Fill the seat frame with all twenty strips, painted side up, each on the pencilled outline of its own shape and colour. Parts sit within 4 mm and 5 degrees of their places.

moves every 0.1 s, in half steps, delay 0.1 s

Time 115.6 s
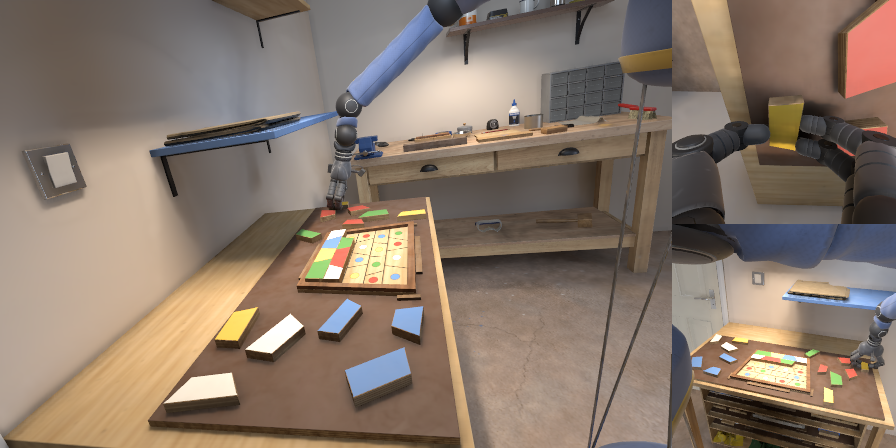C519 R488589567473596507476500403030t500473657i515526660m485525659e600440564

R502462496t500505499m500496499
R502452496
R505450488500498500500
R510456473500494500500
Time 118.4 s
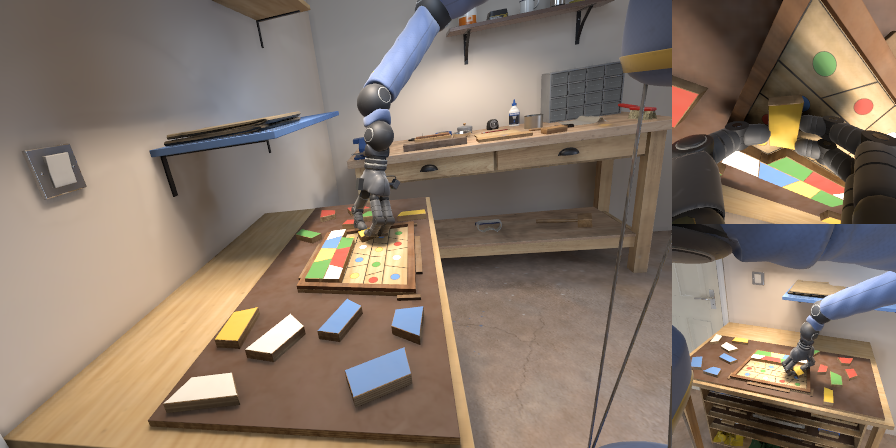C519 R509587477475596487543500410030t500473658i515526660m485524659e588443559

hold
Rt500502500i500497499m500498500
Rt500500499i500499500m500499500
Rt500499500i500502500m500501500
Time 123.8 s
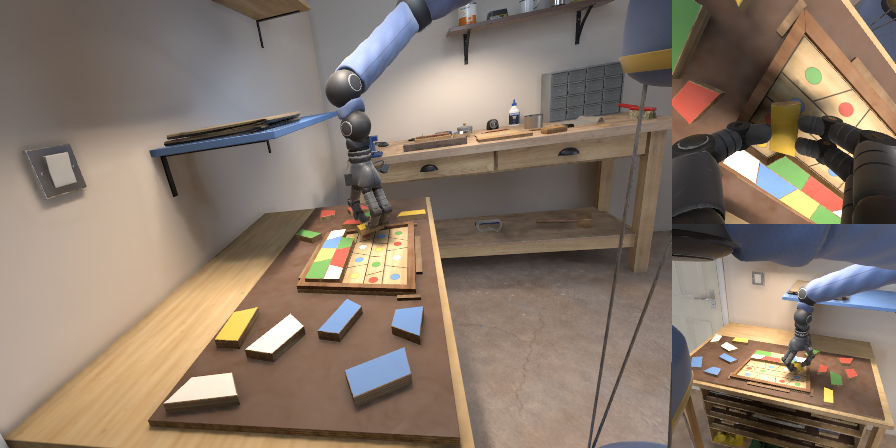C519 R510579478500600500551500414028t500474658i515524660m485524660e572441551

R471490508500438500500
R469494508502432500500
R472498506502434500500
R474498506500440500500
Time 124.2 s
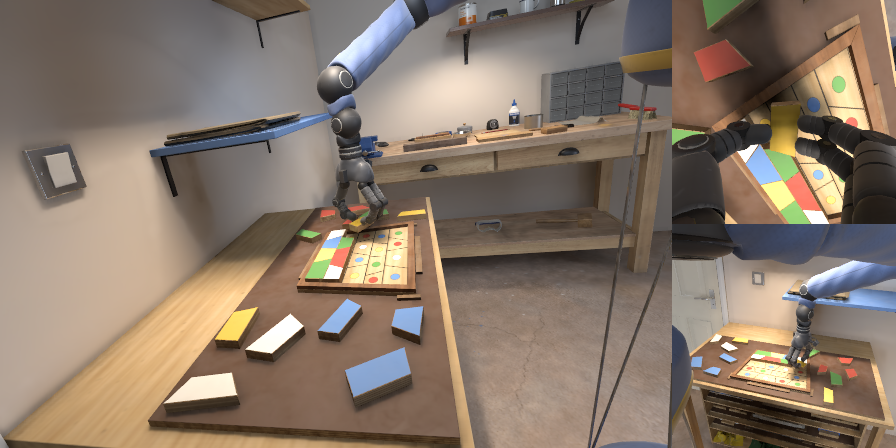C519 R504578481500600500584500445028t500474659i515524660m485524660e569439550

R480500507500450502500
R486502505500464502500
R490502501502476502500
R494500500502486500500e488494493
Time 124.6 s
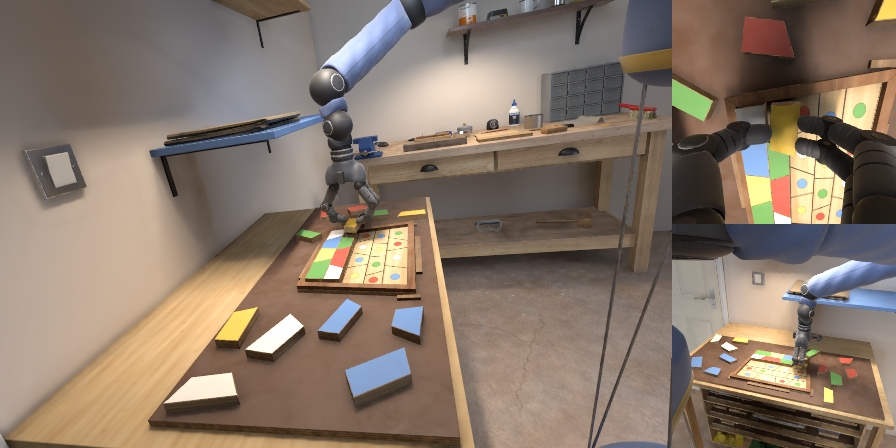C519 R499579482500600499597500476028t500474659i515524660m485524660e567439549

R498500498500494500500
hold
hold
hold
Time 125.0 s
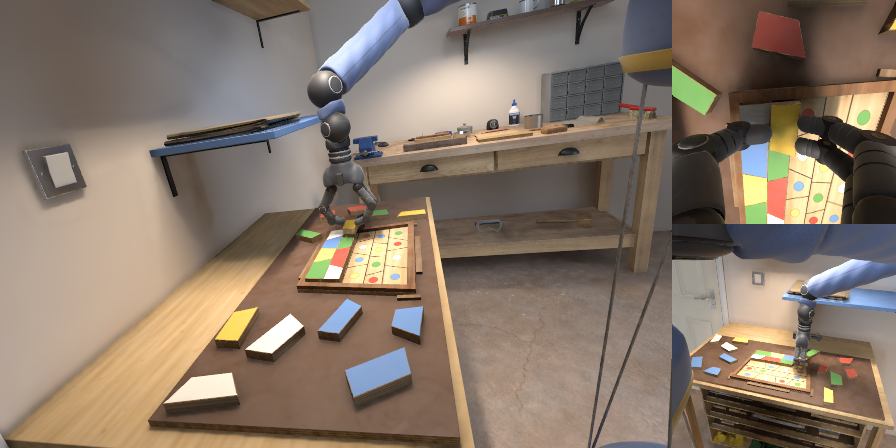C519 R498579482500600500598500480028t500474659i515524660m485524660e566439548

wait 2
R502498496
R500500496500498500500
R500504496
R500510498
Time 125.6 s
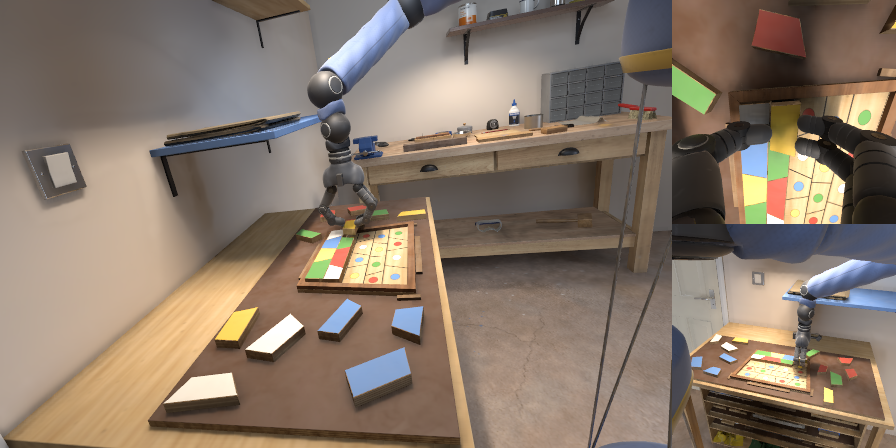C519 R498580482500600500598500481028t500474659i515524660m485524660e566439548

R498510498
R496506498
R498506498
R500510500
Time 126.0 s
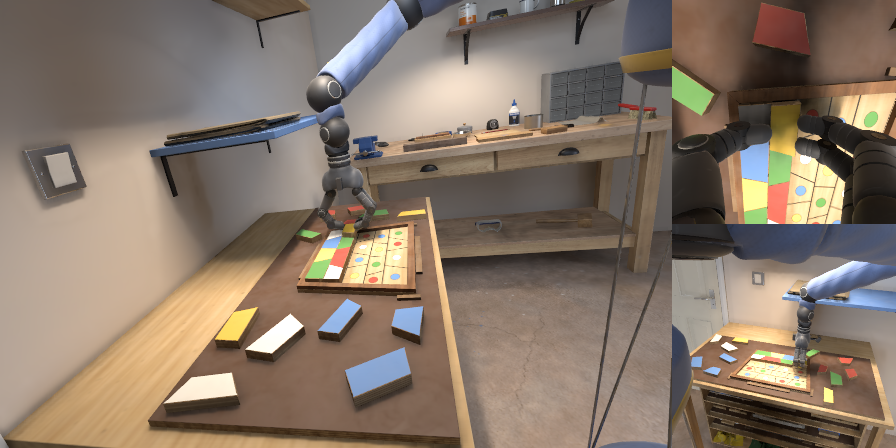C519 R497583482500600500598500481028t500474659i515524660m485524660e564440547

R502510500
R502506498m500494497
hold
hold
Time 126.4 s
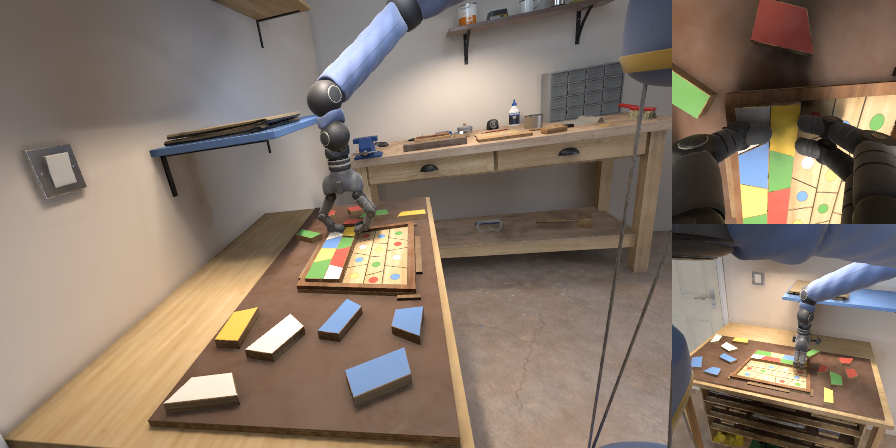C519 R497585482500600500598500481028t500474659i515524660m485524660e564441546

hold
Rt500503499i500498499m500497499
Rt500500499i500500501m500500501
Rt500498500i500502500m500502500
Rt500497500i500503500m500503500
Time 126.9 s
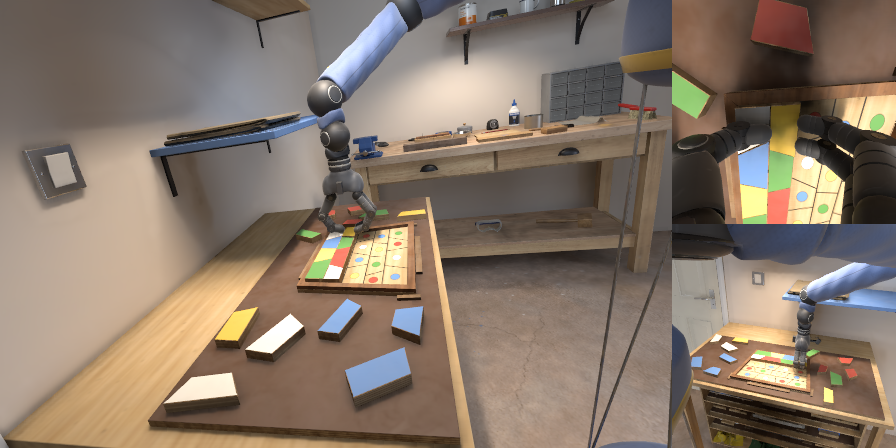C519 R497585482500600500598500481028t500474658i515525660m485525660e564441546

Rt500494500i500506499m500506499
Rt500491501i500509501m500509501
Ri500508501
Rm500505501
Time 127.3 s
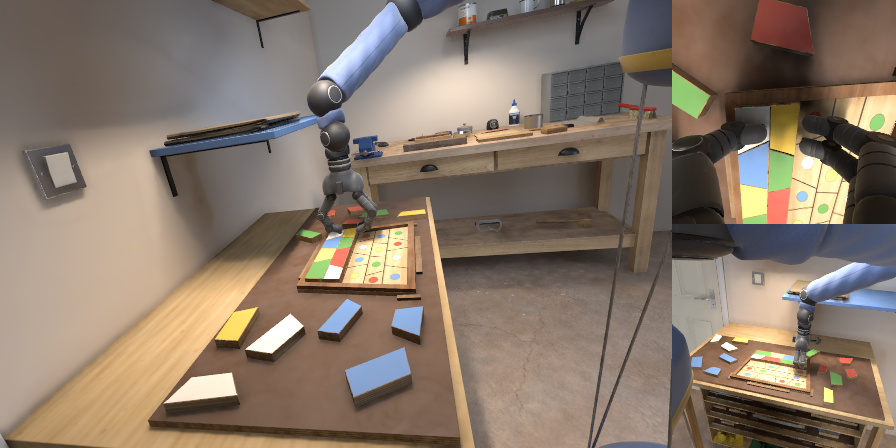C519 R497585482500600500598500481045t500465659i515533661m485533661e564441546

hold
hold
R502494498
R502486498
R500480494
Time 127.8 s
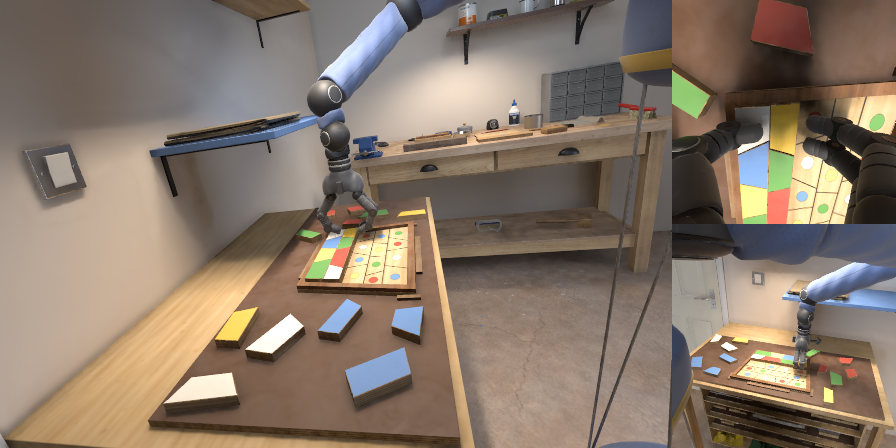C519 R497584482500600500598500481049t500464659i515535661m485535661e564441547

R499476490
R494480474
R489488449
R479494423
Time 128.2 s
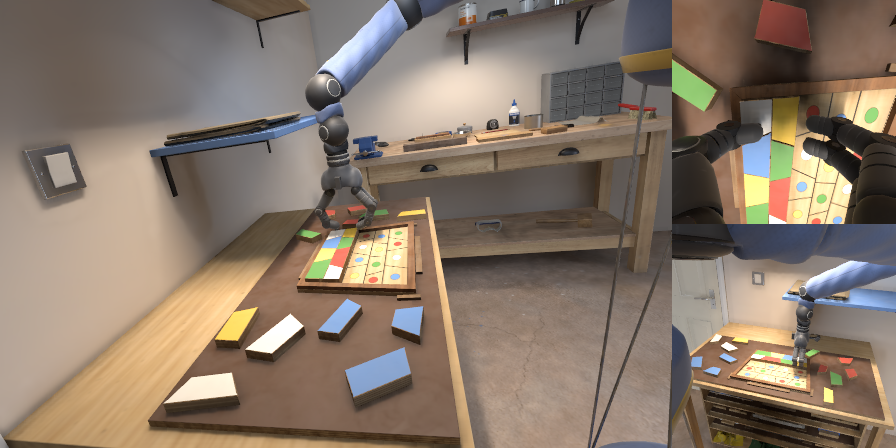C519 R496581478500600499598500481049t500464659i515535661m485535661e561440544

R470496402500498500500e427508442
R461496387
R457496385502498500500
R455498389
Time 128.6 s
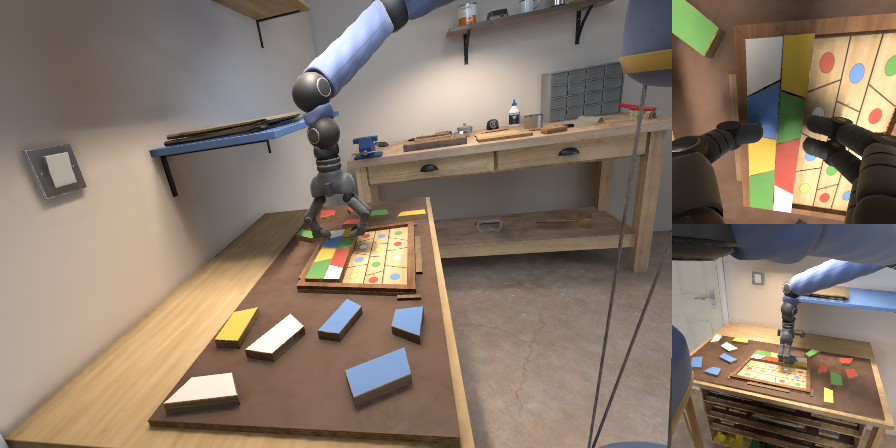C519 R487581454500600500598500482049t500464659i515535661m485535661e545442530

R450496391500498500500
R444496392e429508414
R440496394500498502500
R434496398500498502500
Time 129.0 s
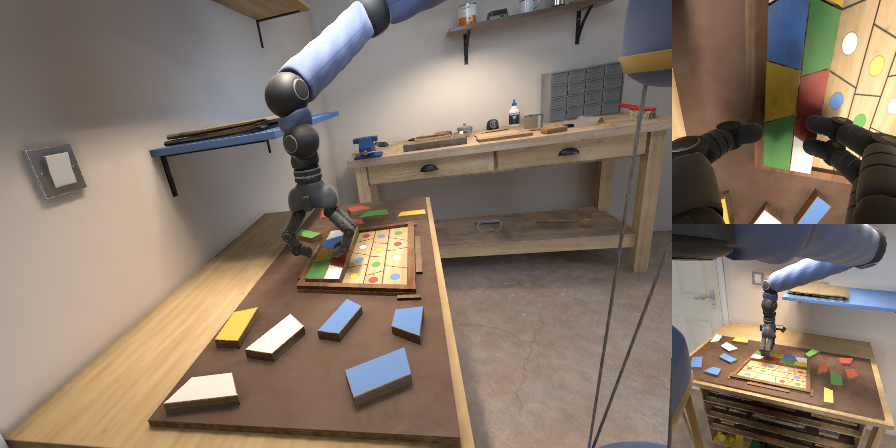C519 R477581434501600500599499483049t500464659i515535661m485535661e529444511

R434496402
R430496404500498502500
R424496405500498502500
R421498409500498502500
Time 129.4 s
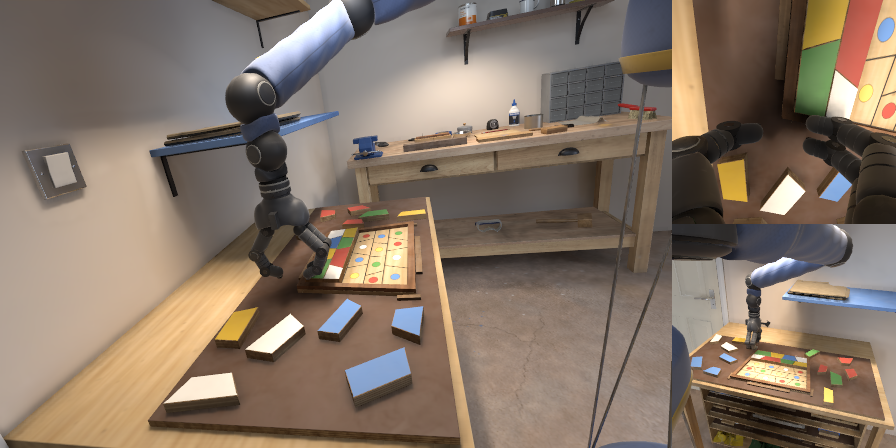C519 R462581413501600500599499484049t500464659i515535661m485535661e517447490

R419500413500498502500e455510385
R426504423
R438508438
R458510461
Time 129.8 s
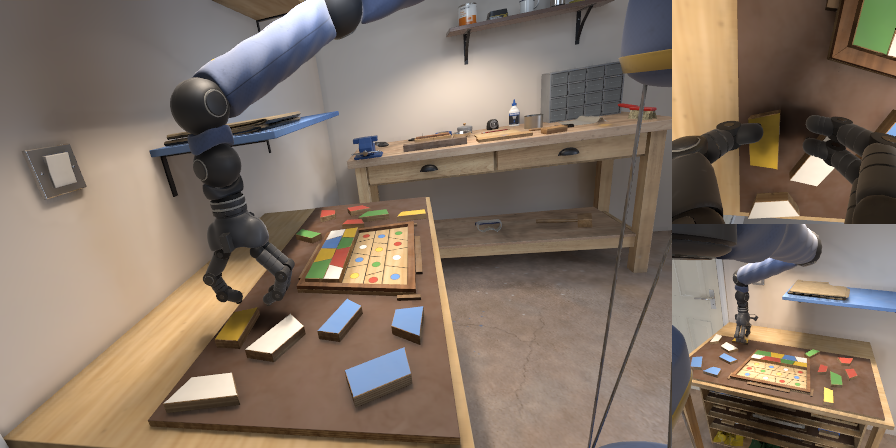C519 R445582395501600499599499485049t500464659i515535661m485535661e509450468

R477508481
R490504493
R500500498500498502500
hold
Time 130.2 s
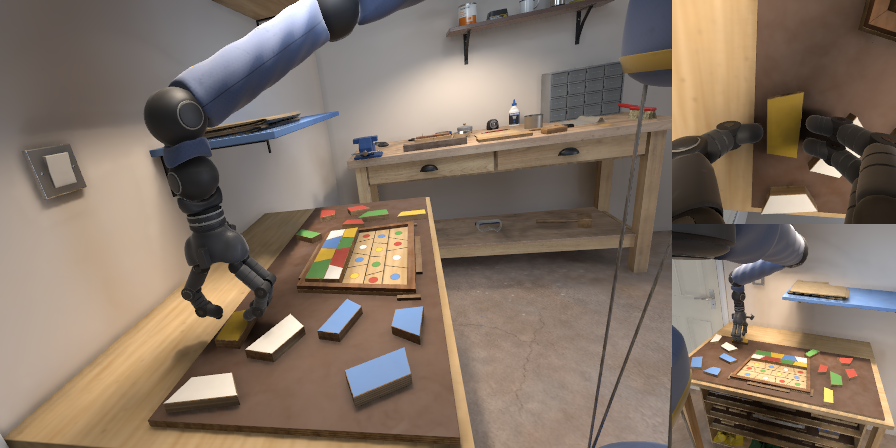C519 R440584391501600499599499485049t500464659i515535661m485535661e508451463

hold
hold
hold
hold
hold
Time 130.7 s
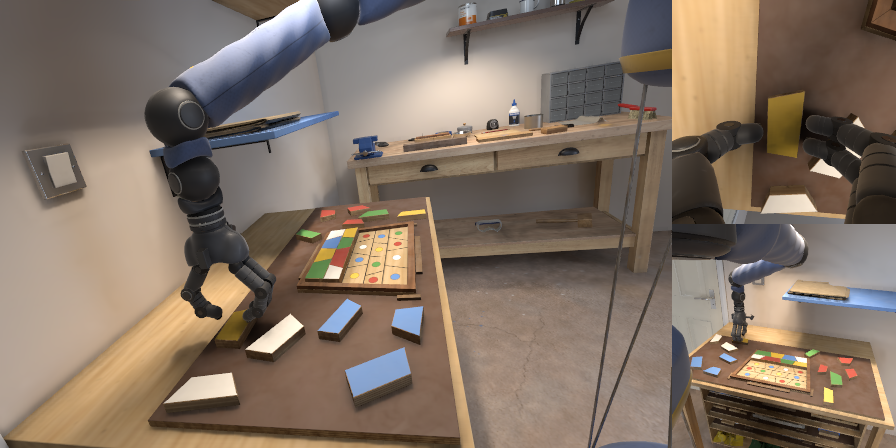C519 R440584391500600499599500486049t500464659i515535661m485535661e508451463

hold
R502498498
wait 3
R504502496
R504506494
R502508494
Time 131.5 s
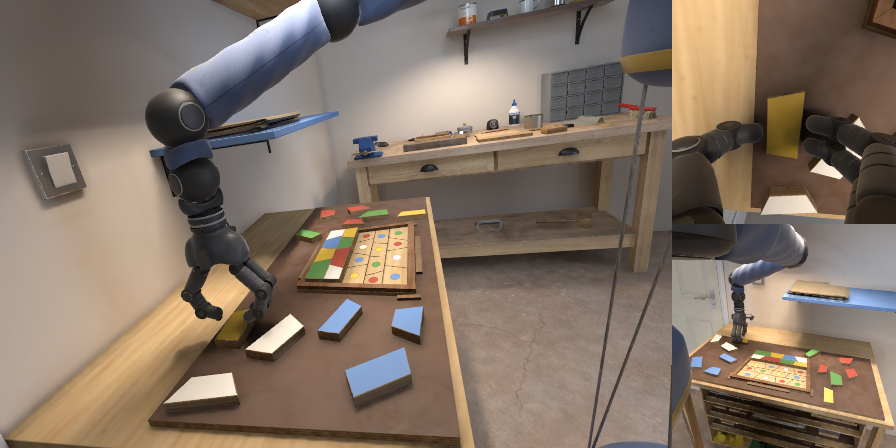C519 R440585391500600499599500486049t500464659i515535661m485535661e508452463

R502508494
R502510496
R502512498
R502508500
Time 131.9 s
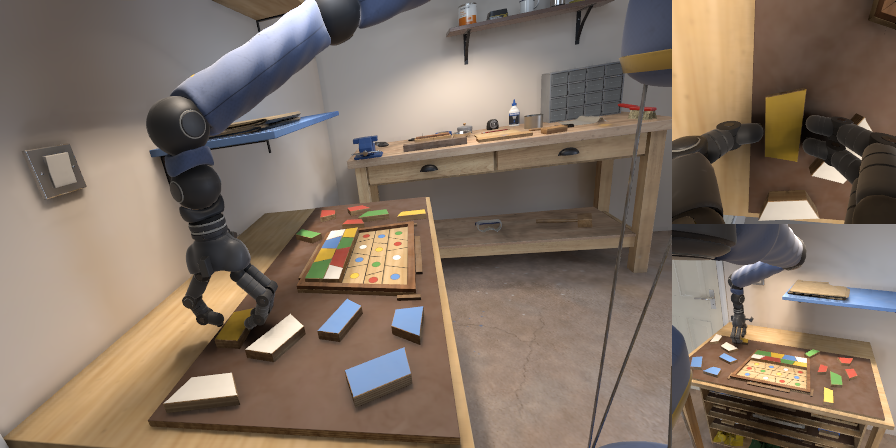C519 R440588390500600499599500486049t500464659i515535661m485535661e508453461

hold
hold
hold
Rt500504499i500496499m500496499
Rt500511499i500489499m500489499
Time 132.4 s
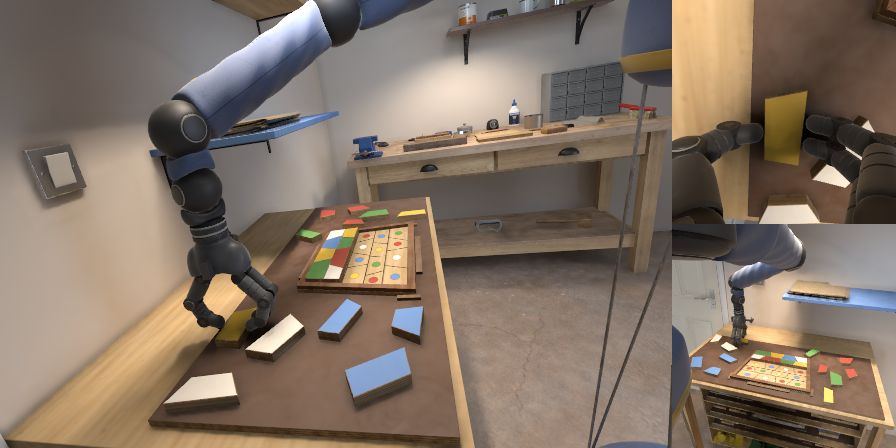C519 R440589390500600499599500486045t500466659i515533661m485533661e508454461

Rt500501500i500499500m500499500
Rt500503499i500497499m500497499
hold
Rt500505499i500496499m500496499
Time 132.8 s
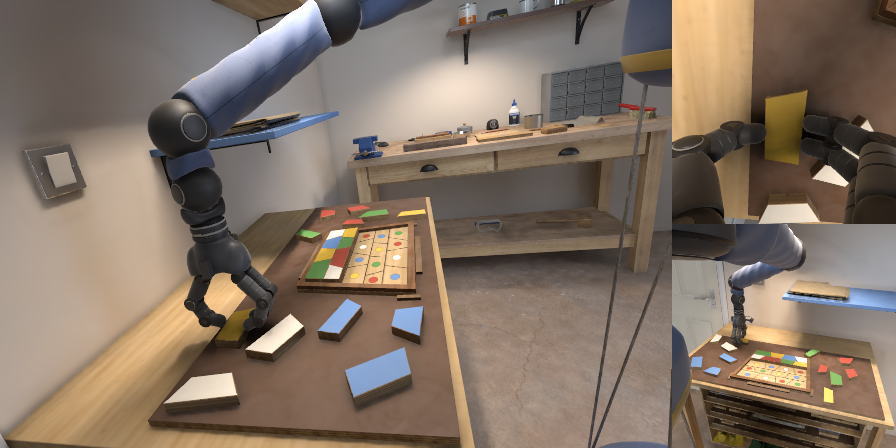C519 R440588390500600499599500486040t500468659i515531660m485530660e508454461

R504496498t500504499
R504488498
R504480498
R504466498t500504498
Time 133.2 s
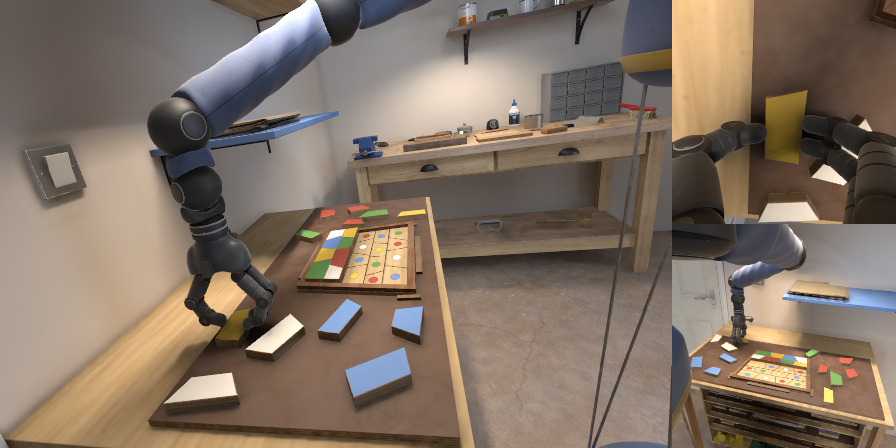C519 R440587390500600499599500486039t500468659i515530660m485530660e508453462

R508458502
R521458511500502500500t500506498i500496499m500496499
R541464520
R566476538500502500500t500507497i500495498m500495498e516484565
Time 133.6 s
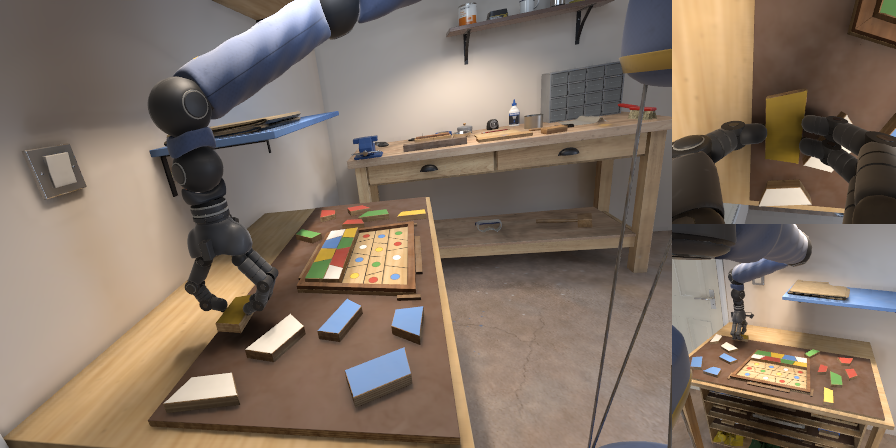C519 R445579393500600499599500485039t500469659i515530661m485530661e510448470

R587488553500502500500
R604496562500502498500
R614498567500504498500
R616498567
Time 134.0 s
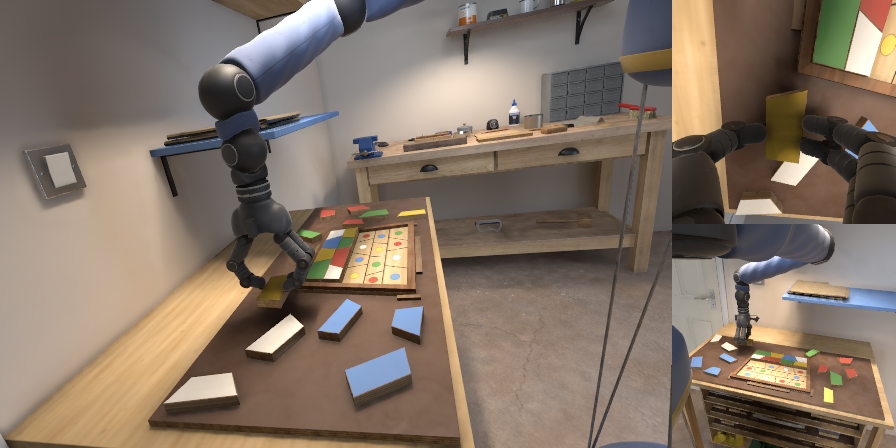C519 R465578406499600500599501483039t500469659i515530661m485530661e517446491

R612498567500502498500e549500591
R603498560500502498500e545494579
R591500554
R577502545500502496500
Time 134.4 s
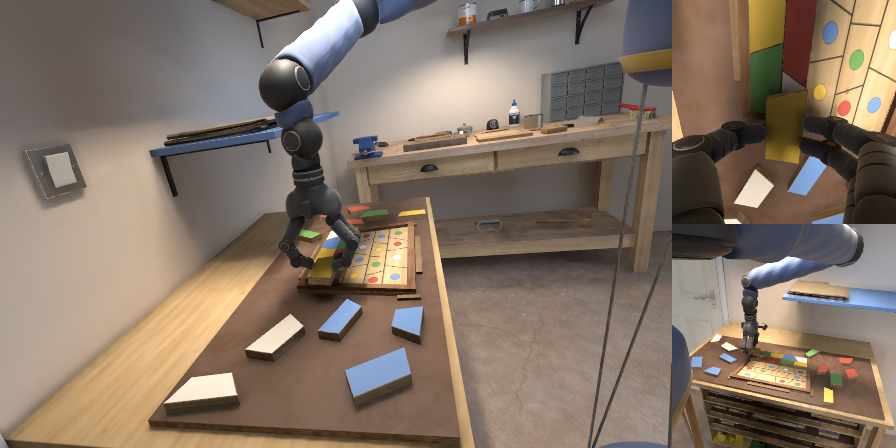C519 R487578419499600500598501482039t500469659i515530661m485530661e528445509

R562502536
R545502525500502498500
R531504516
R518502507
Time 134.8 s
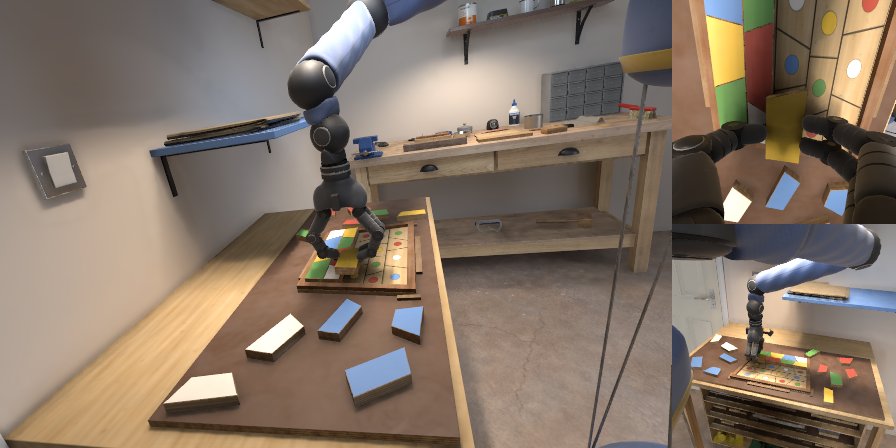C519 R497579426499600499598500480039t500469659i515530661m485530661e533446517

R510500503
R506498500
hold
hold
hold
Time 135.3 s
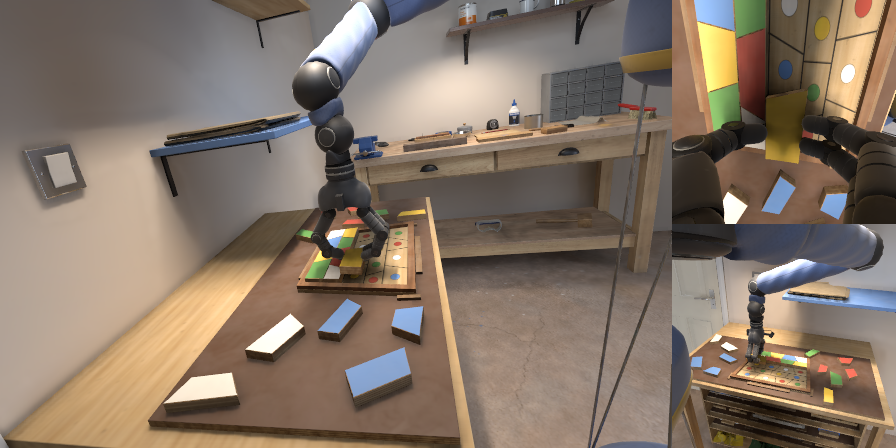C519 R498579427500600499598500480039t500469659i515530661m485530661e534446518

hold
hold
hold
R500498496
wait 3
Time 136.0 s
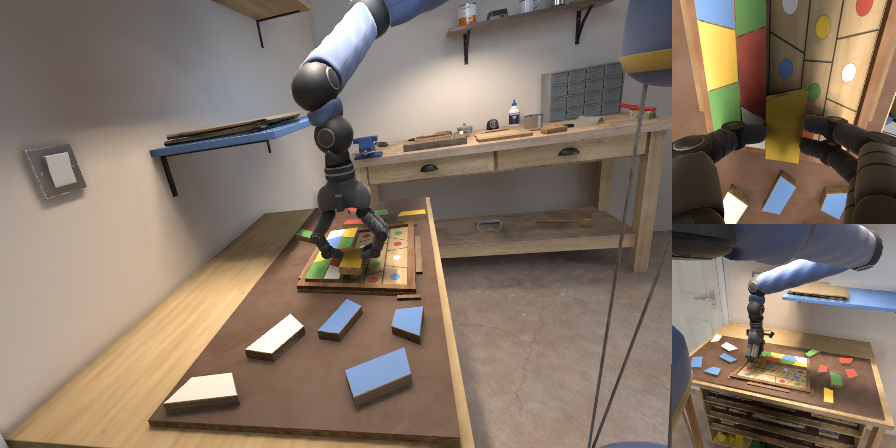C519 R498579426500600500598500480039t500469659i515530661m485530661e534446517

R500498496
R498502494
R498506494
R500510496
R500510500
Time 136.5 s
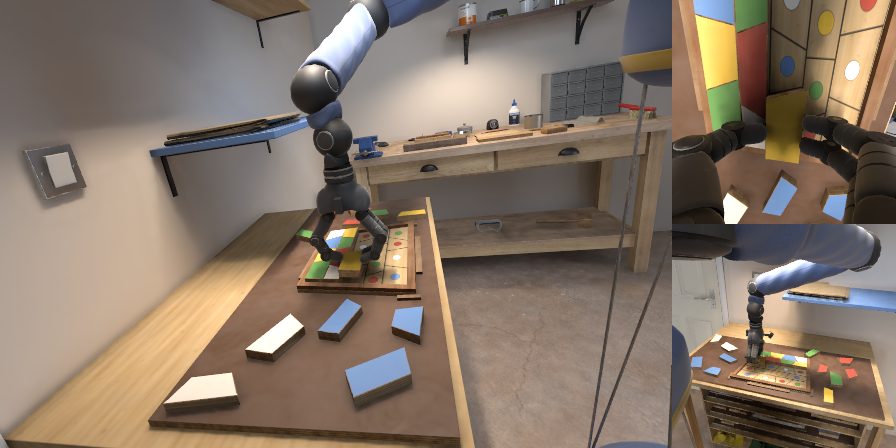C519 R497581425500600500598500480039t500469659i515530661m485530661e533448516

R498506500
R500506500
R502510498
R500508496m500493497
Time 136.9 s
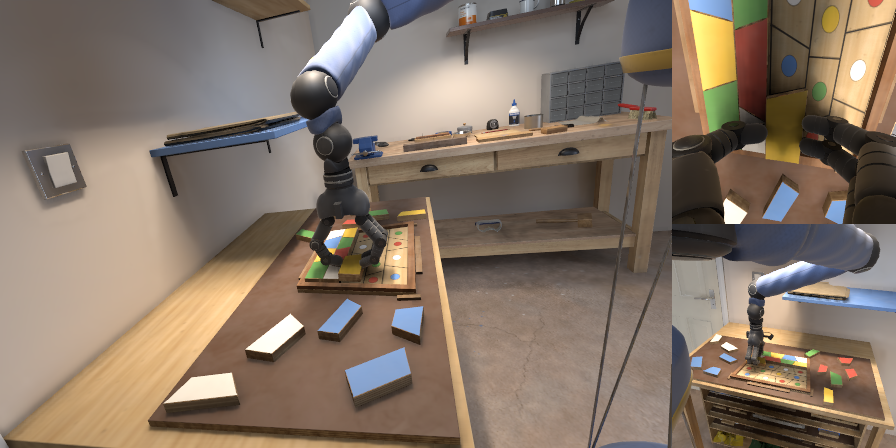C519 R497584426500600499598500480039t500469659i515530661m485530661e533449516

R500504494
R500502496
hold
R502500498
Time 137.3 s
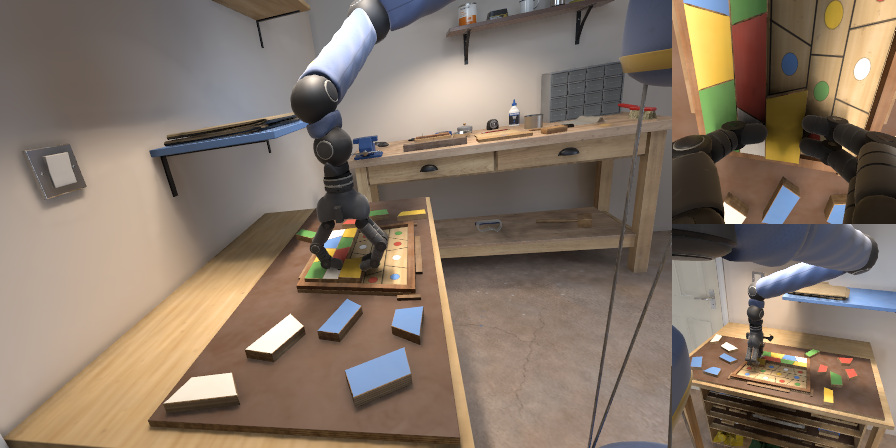C519 R496585425500600499598500480039t500469659i515530661m485530661e533450515

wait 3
Rt500505498i500495498m500495498
Rt500502499i500498499m500498499
Rt500499500i500501500m500501500
Rt500498500i500502500m500502500
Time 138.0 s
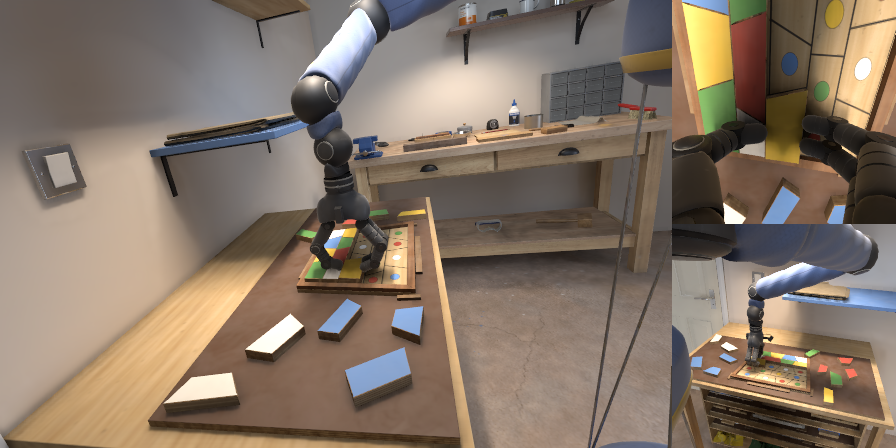C519 R496585425500600499598500480039t500469659i515530660m485530660e533450515

Rt500496500i500504500m500504500
Rt500495501i500505501m500505501
Ri500503500m500503500
hold
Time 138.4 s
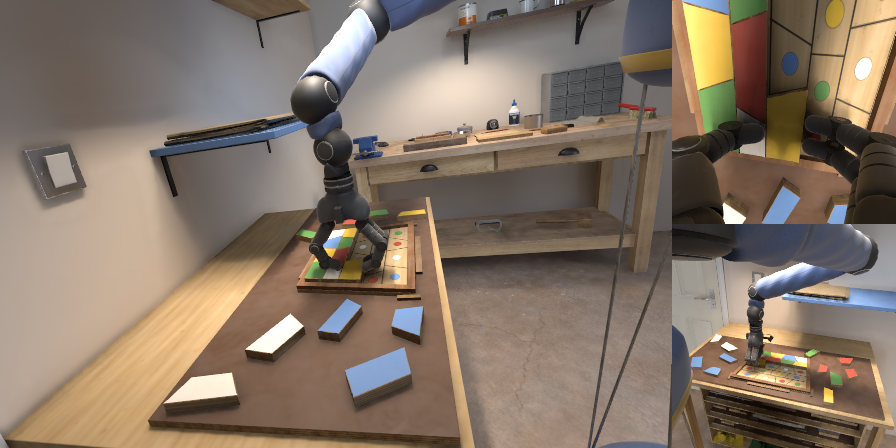C519 R496585425500600499598500480048t500464659i515535661m485535661e533450515

R502496498
R502492498
R502484498
R504480496500496500500e498486500
R507478490500488500500
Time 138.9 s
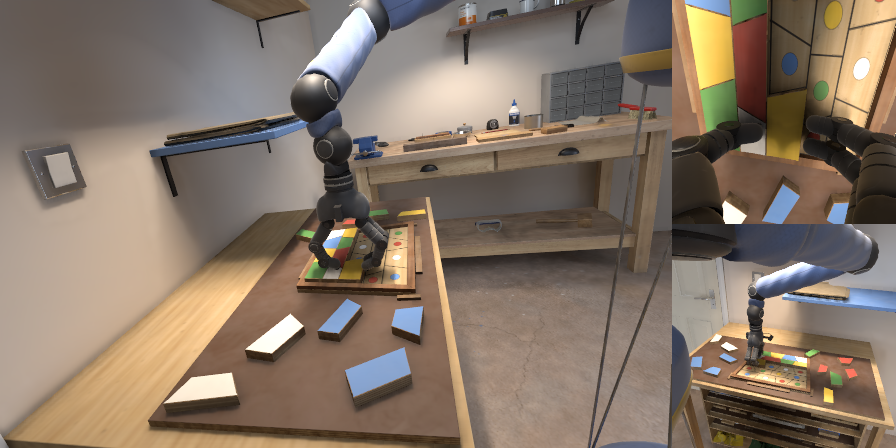C519 R496583425500600499598500481049t500464660i515535661m485535661e533448515

R509484481500470500500
R514492471502450500500
R519498457502428500500
R523498449500412500500e472490462
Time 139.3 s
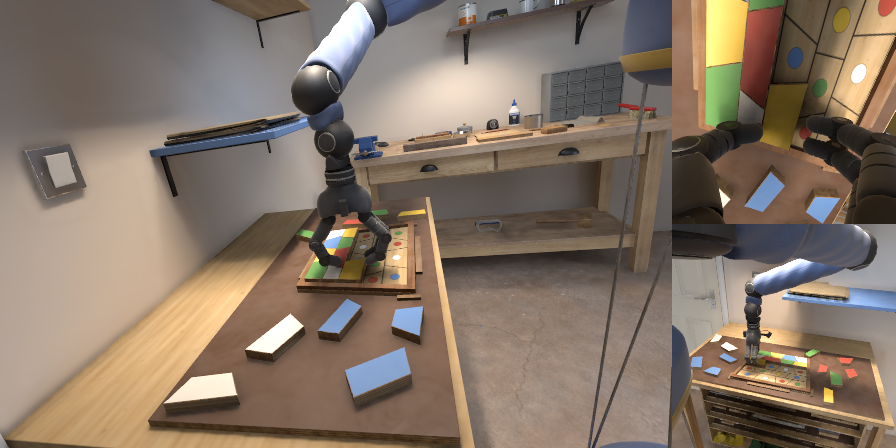C519 R498581421500600500600500509049t500463660i515535661m485535661e529446511

R525496443500404500500e470486460
R525496443500404500500e470486458
R527498444500404500500
R527496444500402500500
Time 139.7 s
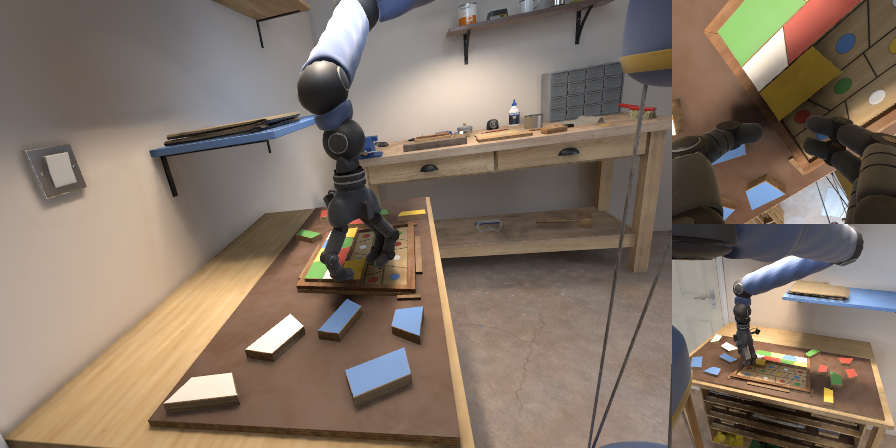C519 R504581407500600500563500577049t500463660i515535661m485535661e523443501

R527496444502402500500
R525498443500402500500e469482444
R525498443500400500500e471482444
R525496443500402500500e473486442
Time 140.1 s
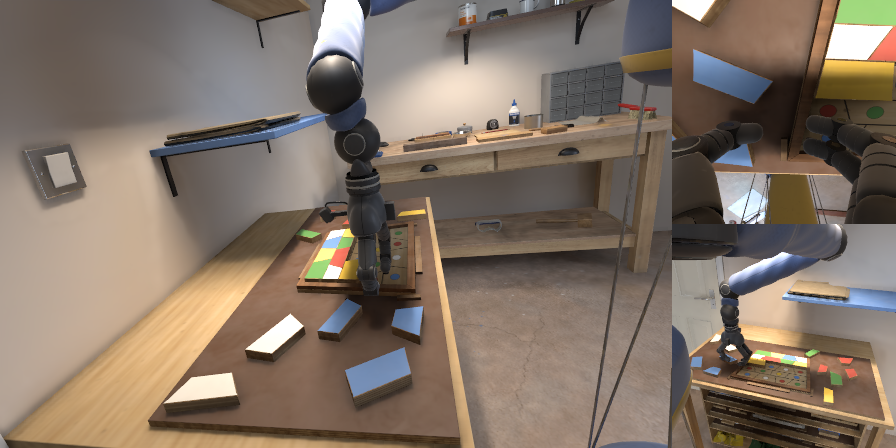C519 R509581396500600500494500600049t500463660i515535661m485535661e516440489

R527498444500402500500e474484438
R527498444500402500500e476486438
R525500445500404500500e478486441
R525504447500408500500e480490439
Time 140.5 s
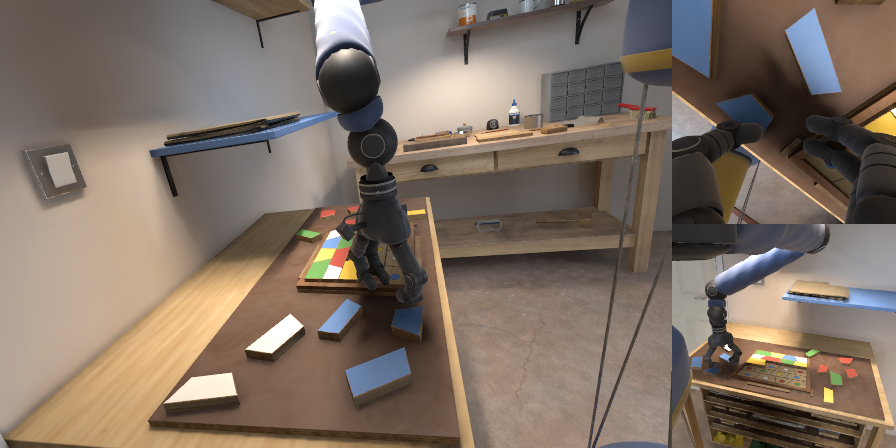C519 R515581384500600500429500571049t500463660i515535661m485535661e510436475

R521508455500424500500e485498447
R516510465500442500500
R509510479500464500500
R509508490500482500500
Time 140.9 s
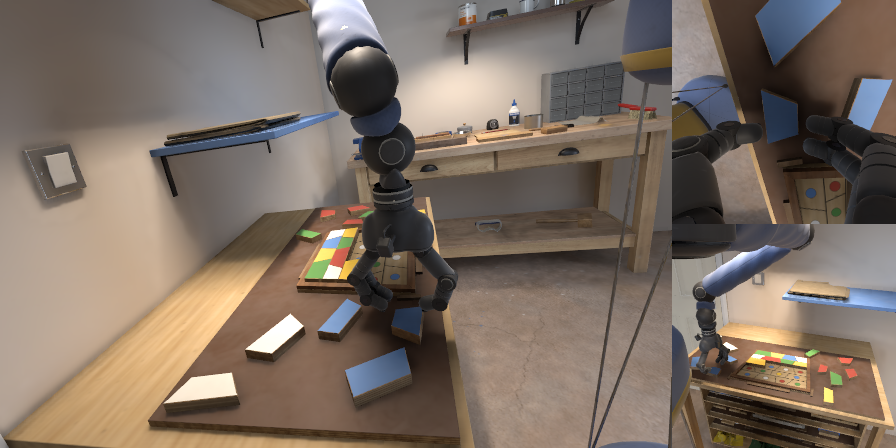C519 R518584377500600500406500534049t500463660i515535661m485535661e507436465

R504502496
R504500498500498500500
R502498498
hold
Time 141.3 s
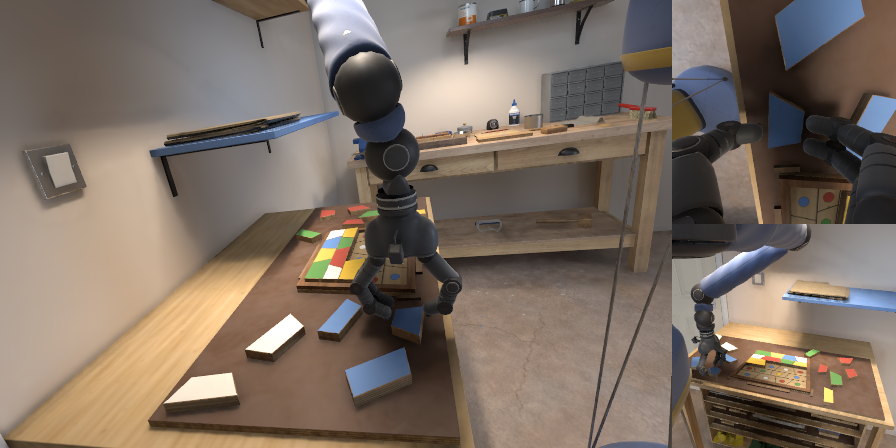C519 R518585376500600500404500529049t500463660i515535661m485535661e507436464

hold
hold
R498502496
R494506496500502500500
R496512496
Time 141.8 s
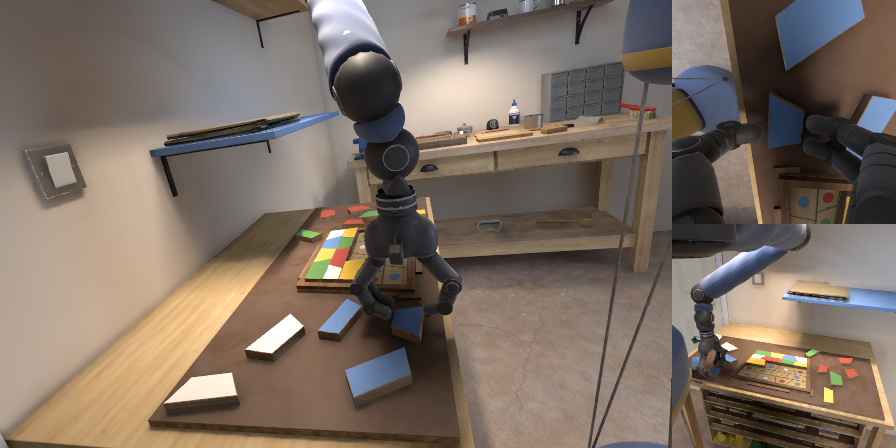C519 R517585376500600500405500530049t500463660i515535661m485535661e507437464

R500514498
R502510498
hold
hold
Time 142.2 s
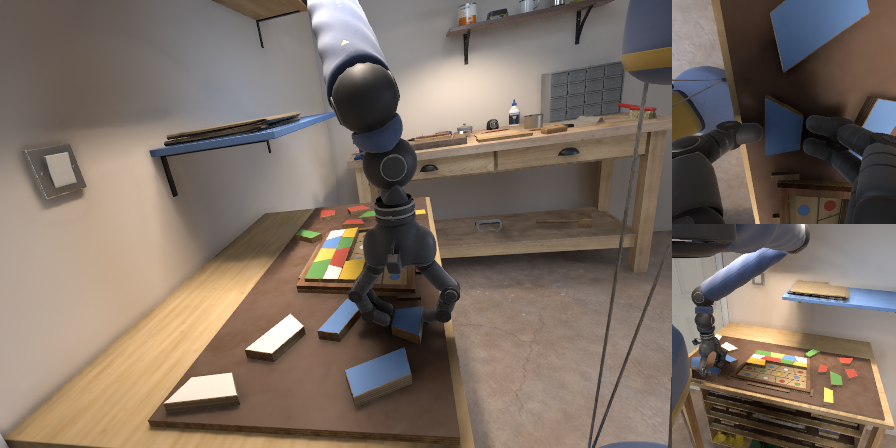C519 R517588376500600500405500530049t500463660i515535661m485535661e507439463

hold
Rt500508499i500492499m500492499
Rt500501500i500499500m500499500
Rt500503498i500498499m500498499
Rt500503499i500495500m500495500
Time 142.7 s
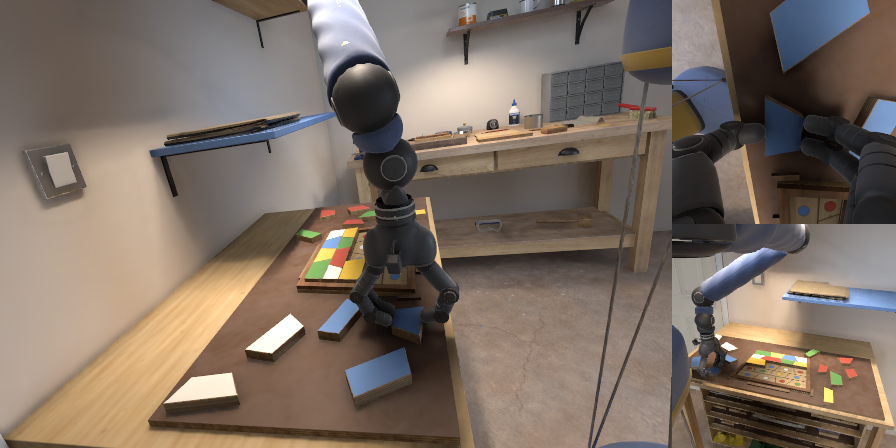C519 R517588376500600500405500530042t500467659i515531660m485531660e507438463

Rt500506500i500495500m500495500
Rt500505500i500495500m500495500
Rt500502499i500499499m500499499
Rt500504497i500497498m500497498
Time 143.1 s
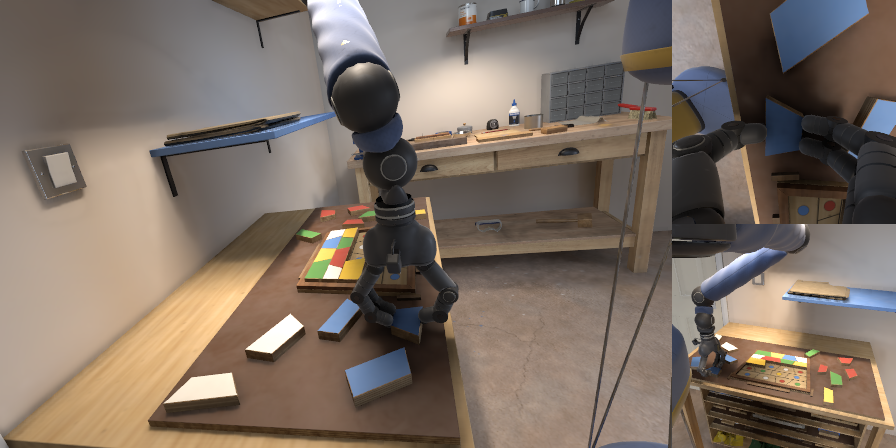C519 R517588376500600500405500530039t500468659i515530660m485530660e507438463

Rt500506496i500495497m500495497
Ri500495498m500495498
Rt500507497m500494498
R502496498
R502492498
R502484498
R502474500
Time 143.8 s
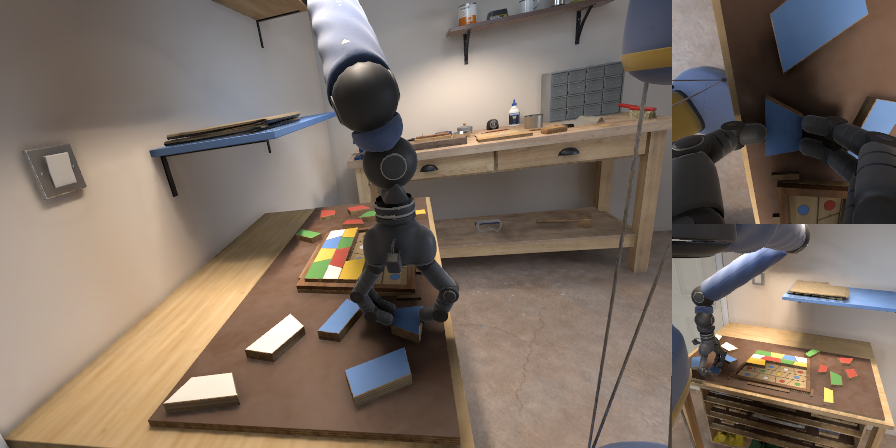C519 R517586376500600500405500530039t500468659i515530660m485530660e507438464

R502466500500502500500
R500464506500512500500
R499466518500526500500
R494474538500546500500
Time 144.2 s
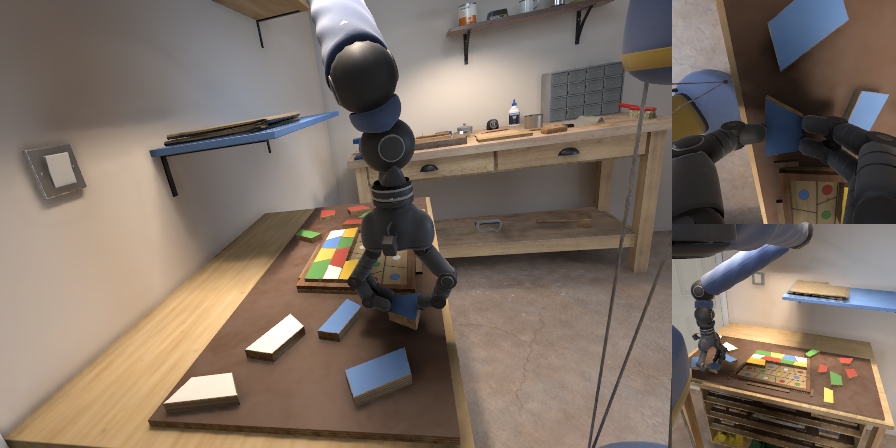C519 R517580378500600500408500539039t500468659i515530660m485530660e508433468

R489484555500570500500e522504567
R486494569500588500500e527508582
R485498577500598500500
R485498581500604500500
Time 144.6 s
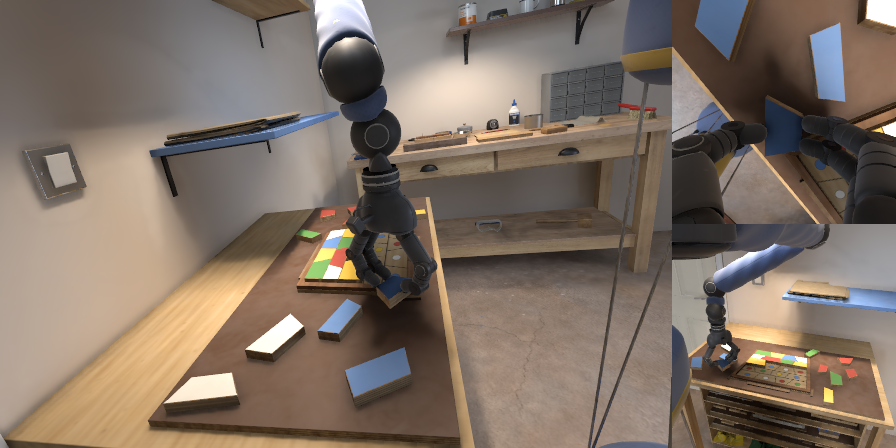C519 R513578392500600500447500585039t500468659i515530660m485530660e513435484

R483494581500606500500
R483498581500604500500e545516583
R483498581500604500500e547510581
R483498581500606500500e549512577
